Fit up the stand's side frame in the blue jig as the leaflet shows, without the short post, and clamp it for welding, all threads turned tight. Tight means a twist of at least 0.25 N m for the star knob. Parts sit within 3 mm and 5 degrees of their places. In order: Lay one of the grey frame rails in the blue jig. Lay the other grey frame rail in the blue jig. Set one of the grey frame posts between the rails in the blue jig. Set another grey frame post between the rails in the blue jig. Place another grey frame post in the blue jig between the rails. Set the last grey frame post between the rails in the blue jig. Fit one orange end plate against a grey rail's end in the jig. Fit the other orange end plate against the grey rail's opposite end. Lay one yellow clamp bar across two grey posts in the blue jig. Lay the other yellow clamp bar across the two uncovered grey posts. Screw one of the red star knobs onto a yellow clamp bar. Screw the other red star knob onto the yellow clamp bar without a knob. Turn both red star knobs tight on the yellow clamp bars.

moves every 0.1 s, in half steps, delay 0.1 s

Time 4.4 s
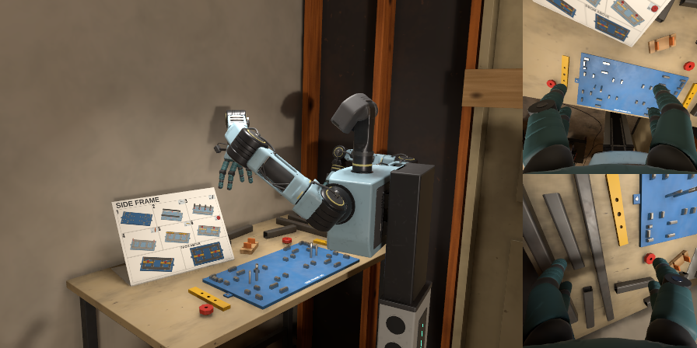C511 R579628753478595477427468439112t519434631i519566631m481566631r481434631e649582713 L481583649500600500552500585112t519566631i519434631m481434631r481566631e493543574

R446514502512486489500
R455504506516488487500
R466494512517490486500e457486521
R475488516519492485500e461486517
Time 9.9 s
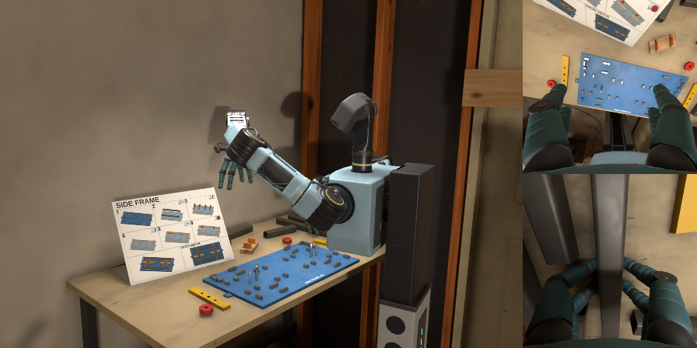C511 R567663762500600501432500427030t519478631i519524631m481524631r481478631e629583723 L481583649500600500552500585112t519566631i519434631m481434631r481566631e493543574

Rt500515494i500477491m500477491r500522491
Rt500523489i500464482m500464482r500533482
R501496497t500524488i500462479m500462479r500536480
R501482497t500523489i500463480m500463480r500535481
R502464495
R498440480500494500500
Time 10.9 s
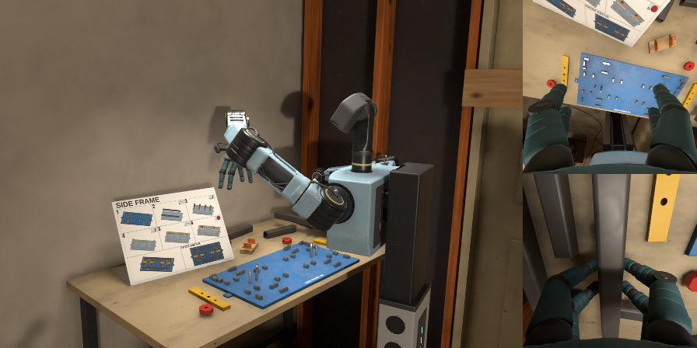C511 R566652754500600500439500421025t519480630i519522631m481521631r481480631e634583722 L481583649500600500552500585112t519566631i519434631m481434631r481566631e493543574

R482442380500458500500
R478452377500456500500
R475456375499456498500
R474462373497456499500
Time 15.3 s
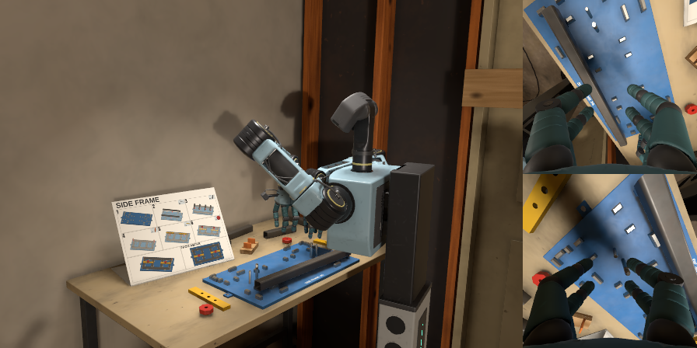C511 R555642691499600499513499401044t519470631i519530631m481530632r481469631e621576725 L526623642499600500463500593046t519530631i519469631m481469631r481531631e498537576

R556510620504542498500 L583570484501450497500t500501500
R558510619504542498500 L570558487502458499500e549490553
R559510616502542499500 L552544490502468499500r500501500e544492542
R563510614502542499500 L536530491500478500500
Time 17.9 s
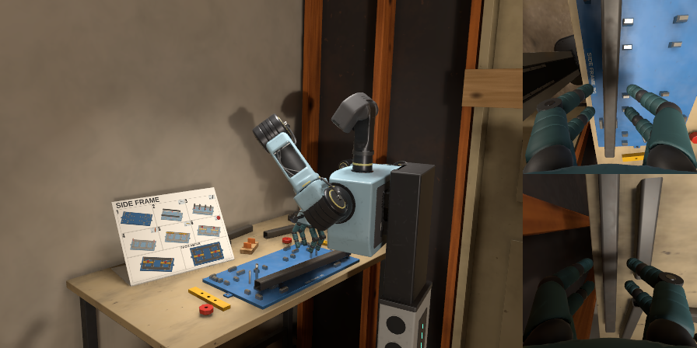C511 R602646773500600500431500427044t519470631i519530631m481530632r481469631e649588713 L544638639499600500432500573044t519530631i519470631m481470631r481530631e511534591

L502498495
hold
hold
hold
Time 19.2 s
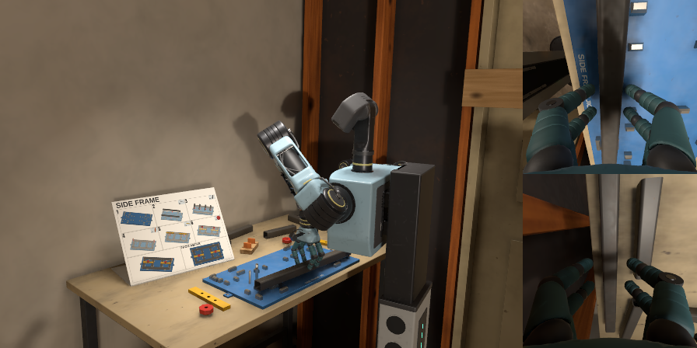C511 R602646773500600500431500427044t519470631i519530631m481530632r481469631e649588713 L544654639500600500431500572039t519528631i519472631m481472631r481528631e514540601

Lt500495500i500506500m500506500r500495500e483516502
L501502497t500499500i500506500m500506500r500495500
Lt500499500i500501500m500502500r500499500
Lt500490497i500515495m500515495r500485496
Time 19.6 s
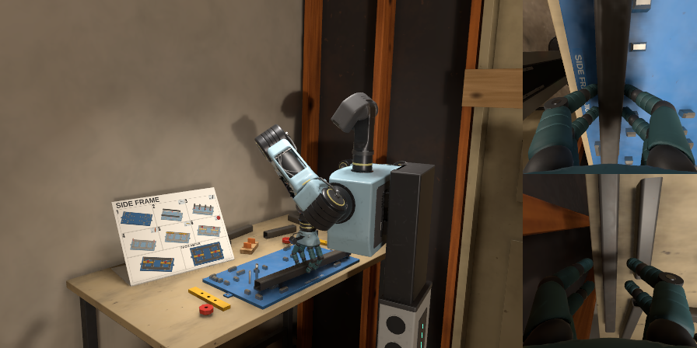C511 R602646773500600500431500427044t519470631i519530631m481530632r481469631e649588713 L544657639500600500431500572029t519524631i519478632m481478632r481523631e512543601

Lt500480492i500528487m500528487r500472488
Lt500473488i500537479m500537479r500462480
L501498497
L501486497t500475489
L502476495
L502472487502496499500
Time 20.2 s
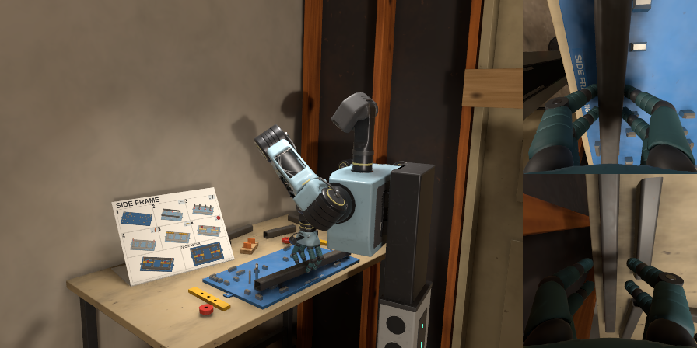C511 R602646773500600500431500427044t519470631i519530631m481530632r481469631e649588713 L544657639500600500431500573025t519522630i519480631m481480631r481522631e512543601

L502476478502492499500
L502486474500490500500
L501484477500492500500
L502488483
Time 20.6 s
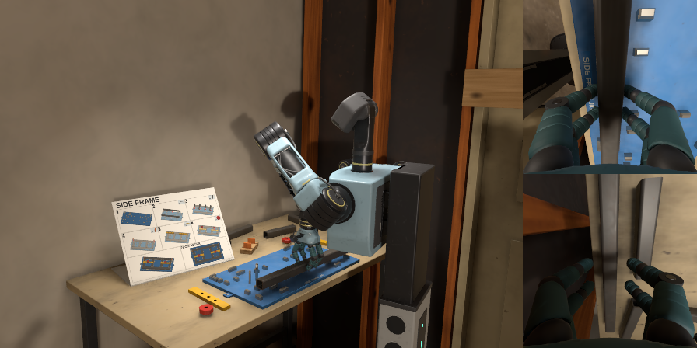C511 R602646773500600500431500427044t519470631i519530631m481530632r481469631e649588713 L544654636500600500429500570025t519522630i519480631m481480631r481522631e511540598

R501498497
hold
hold
hold
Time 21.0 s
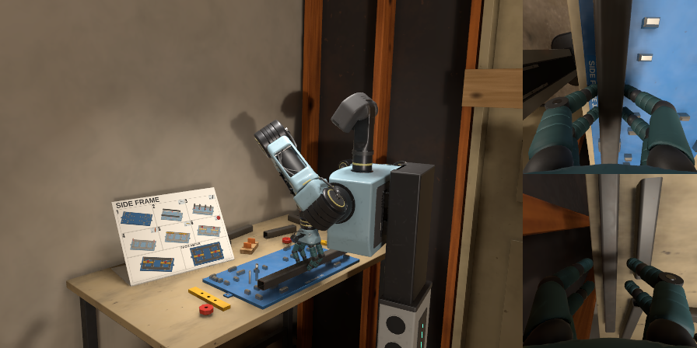C511 R602646773500600500431500427044t519470631i519530631m481530632r481469631e649588713 L544653634500600500427500569025t519522630i519480631m481480631r481522631e512539597

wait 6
L501494497
L498496496499498503500
L497500495
L497502495
L500504496
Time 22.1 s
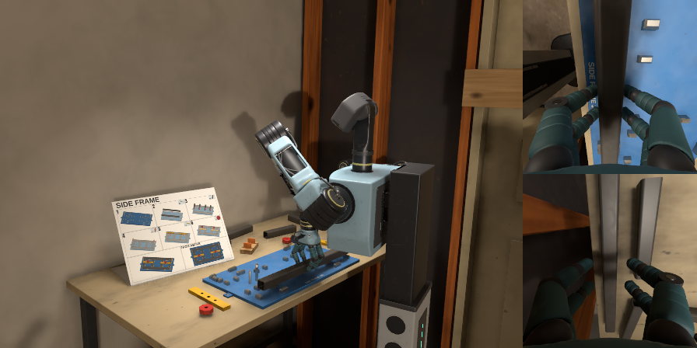C511 R602646773500600500431500427044t519470631i519530631m481530632r481469631e649588713 L544654634499600500427500568025t519522630i519480631m481480631r481522631e512539598

L500504496
L501504497
L501504497
L501506497
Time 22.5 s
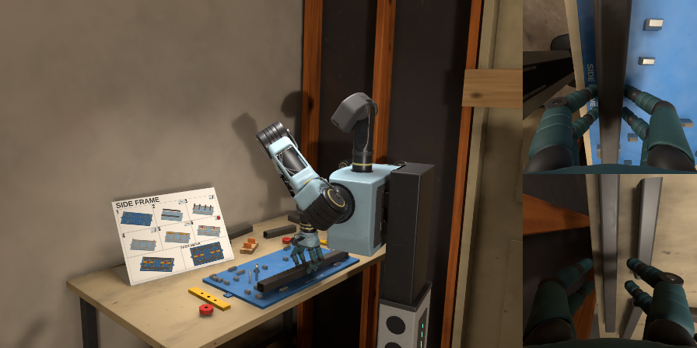C511 R602646773500600500431500427044t519470631i519530631m481530632r481469631e649588713 L544656634499600500427500568025t519522630i519480631m481480631r481522631e513540599

L501506497e498514508
L501504497e492516507
L501504497e489520506
L500504496e489520504
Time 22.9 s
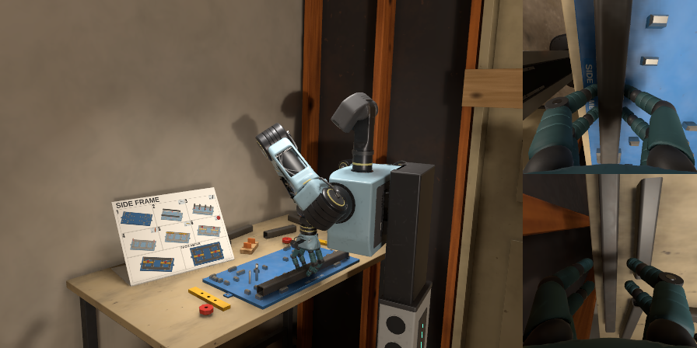C511 R602646773500600500431500427044t519470631i519530631m481530632r481469631e649588713 L544658634499600500427500568025t519522630i519480631m481480631r481521631e513542601

L500506496e489520504
L500504496e488518502
hold
hold
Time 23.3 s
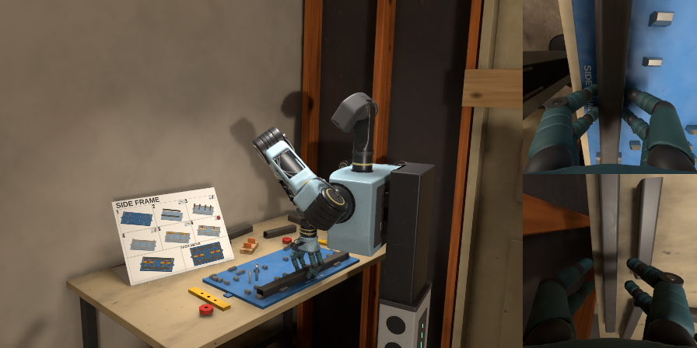C511 R602646773500600500431500427044t519470631i519530631m481530632r481469631e649588713 L544660634500600500427500568025t519522630i519480631m481480631r481521631e510545602

hold
R503512494
R505526493
R507546492
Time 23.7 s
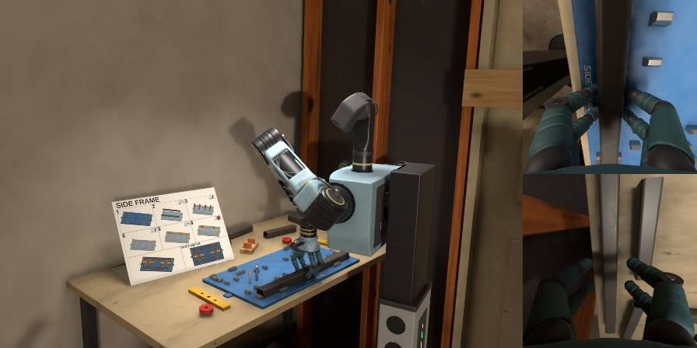C511 R602647773500600500431500427044t519470631i519530631m481530632r481469631e649588713 L544660634500600500427500568025t519522630i519480631m481480631r481521631e510545601

R507558492
R507564492
R503558494t500505500i500495500m500494500r500505500
R503542496
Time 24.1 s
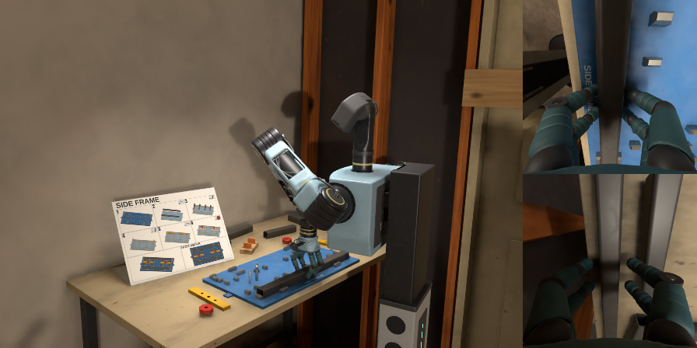C511 R603656772501600500431500427044t519470631i519530631m481530632r481469631e650588712 L544660634500600500427500568025t519522630i519480631m481480631r481521631e509545601

R503528496t500505500i500495500r500505500
R503514496t500506500i500494500m500494500r500505500 Lt500476490m500536479
Rt500506500i500494500m500494500r500505500
Rt500506500i500494500m500494500r500505500
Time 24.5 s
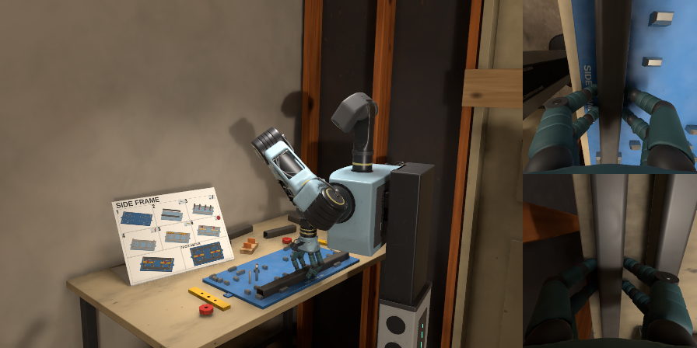C511 R603663772500600500431500427031t519477631i519524631m481523632r481475631e649588713 L544660634500600500427500568025t518522630i519481631m481480631r481521631e510545601

Rt500501499i500499499m500499499r500505500
Rt500506498i500493498m500492497r500506498
Rt500515494i500478491m500477490r500520492
Rt500524490i500465483m500464482r500532484
R500494496t500526488i500462479m500461478r500536481 L500502496t500482493i500528486m500529486r500472487
R500480496i500463480m500462479 Lt500494498i500510497m500510497r500490497
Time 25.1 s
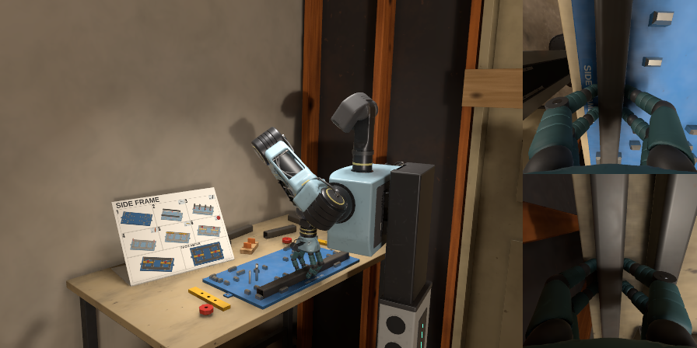C511 R603663772500600500432500427026t519479631i519521631m481521631r481479630e649588713 L544660634500600500427500568025t518522630i519481631m481480631r481521631e510545601

R499462494e506508494 L500500496t500501500i500499500m500499500r500501500
R488438486501496502500 L500498496t500503500i500497500m500497500r500503500
R475424471501488502500 L500496496t500505500i500495500m500495500r500505500
R452424446501476502500 L500486496t500506500i500493500m500493500r500505500
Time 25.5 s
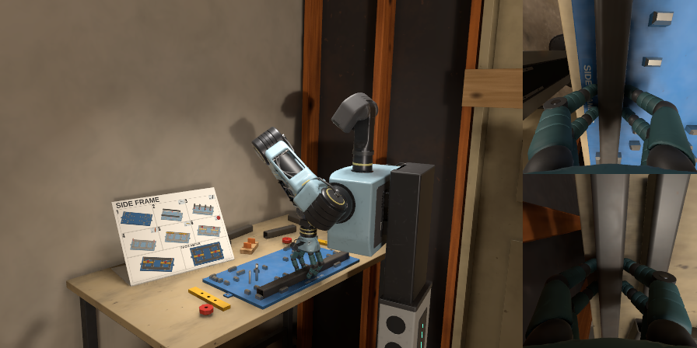C511 R602658771500600500433500426025t519480630i519521631m481521631r481479630e650589712 L544660634499600500427500568031t518524631i519478631m481477631r481524631e509545601

R434422425502466499500 L499472494t500503501
R420436409500460500500 L486460483m500497500r500502500
R414450401500456500500e490498508 L468452467i500499500
R414468397500456500500e483496514 L446448447
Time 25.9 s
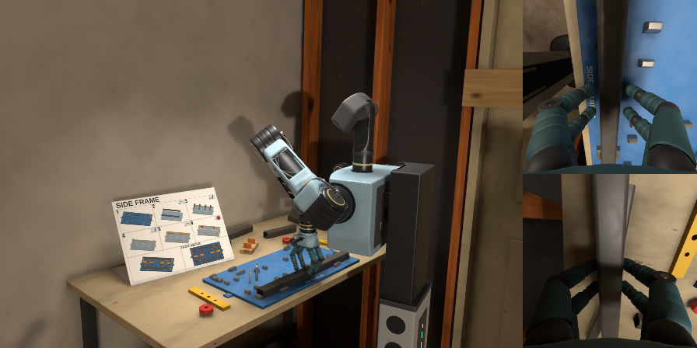C511 R591647758500600500449500414025t519480630i519521631m481521631r481479630e651589711 L542655633499600500427500568041t518528631i519472631m481472631r481528631e508543598

R411474396500454500500e477490520 L428446435t500501500i500499500m500499500r500502500
R413484395498454501500e466484525 L417448427
R411488396498454501500 L412452427
R411492396498456501500 L408458427500502500500
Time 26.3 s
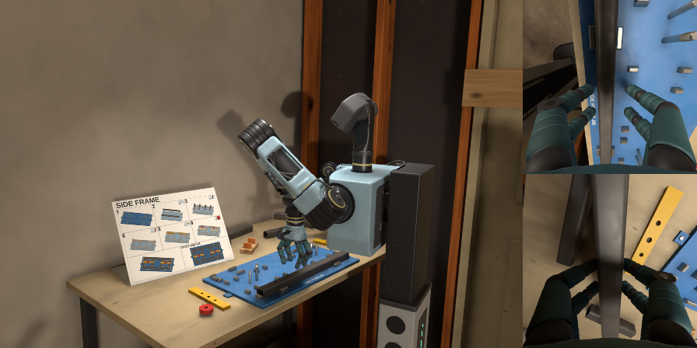C511 R575644741501600501474501403025t519480630i519521631m481521631r481479630e648588714 L529646622500600500427499568042t518529631i519471631m481471631r481529631e500537579

R412494398499456503500 L404464429e464516360
R414498397499454503500 L402470429e459548351
R413500395498454501500 L402476429498502501500e460576348
R413502395498456501500 L404480429e471596352
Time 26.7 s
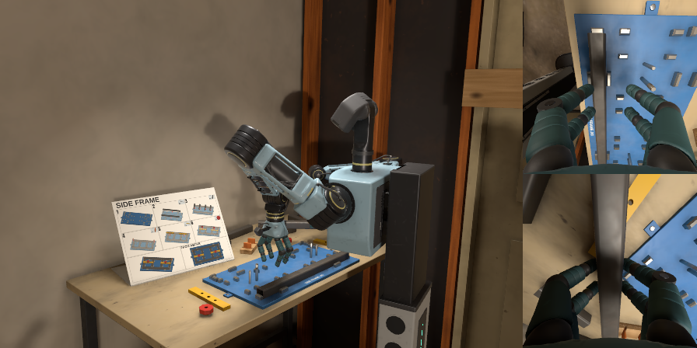C511 R561645726500600501498501400025t519480630i519521631m481521631r481479631e637583720 L514640612500600501427499569042t518529631i519471631m481471631r481530631e493539553

R411504396498456501500e386462529 L410484431498500501500e487602368
R410504399499458503500e376462520 L422486438498498501500e501590394
R410504399499458503500e371466509 L436488446e510570422
R411506400499458503500e365476499 L456492461e509550450
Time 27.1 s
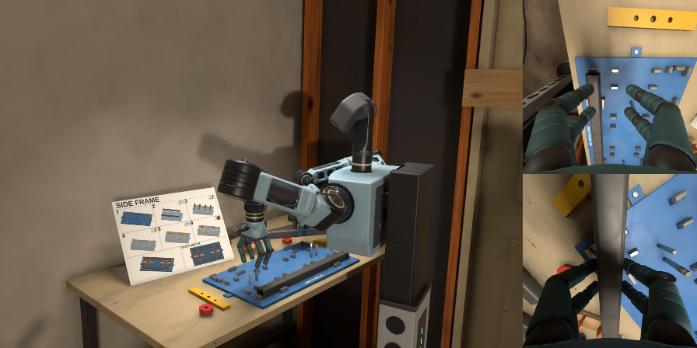C511 R545647708501600501525500403025t519480630i519521631m481521631r481479630e618576726 L498637601501600502428500569042t518529631i519471631m481471631r481530631e490557528

R411508400498458501500e363484488 L471494472e507532471
R411508400498458501500e364490477 Le502516487
R409508401498460501500e370496466 L495498491
R411506405499462503500e378500457
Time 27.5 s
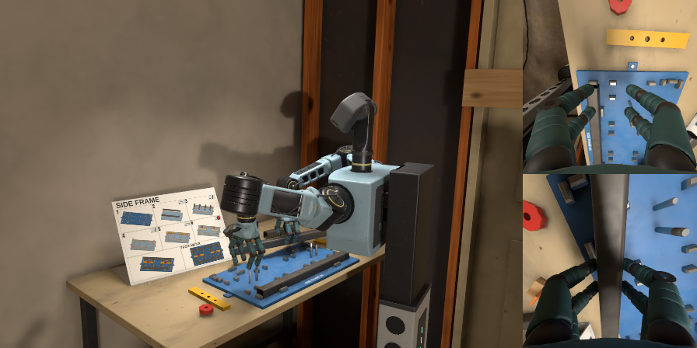C511 R527650689502600501551500414025t519480630i519521631m481521631r481479630e594573724 L491635595501600501427500569042t518529631i519471631m481471631r481530631e492564520

R414506410499464503500e389506451
R428504423499470503500e408510452
R440500437497476504500e430510459
R459498454497482504500e450508468
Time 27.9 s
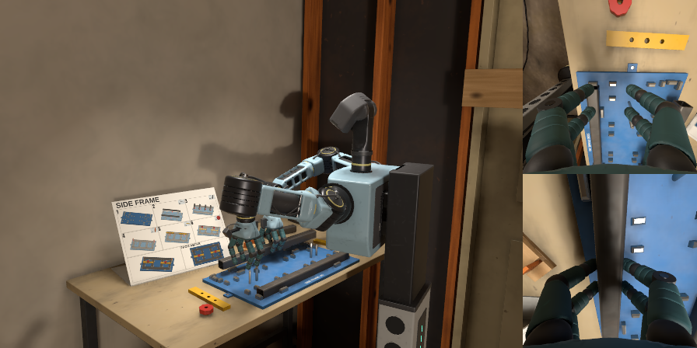C511 R514653676502600501567500425025t519480630i519521631m481521631r481479630e573574716 L491635595500600500427500569042t518529631i519471631m481471631r481530631e492564520

R472496470499488503500e466502475
hold
R496492493
hold
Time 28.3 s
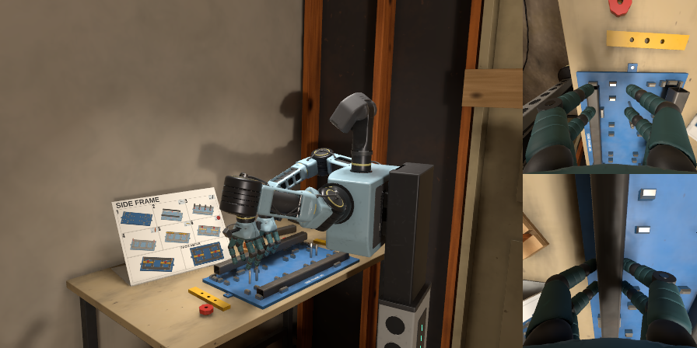C511 R507654669501600501573500431025t519480630i519521631m481521631r481479630e566575712 L491635595500600500427500569042t518529631i519471631m481471631r481530631e492564520

hold
R502492499498500501500
hold
hold
hold
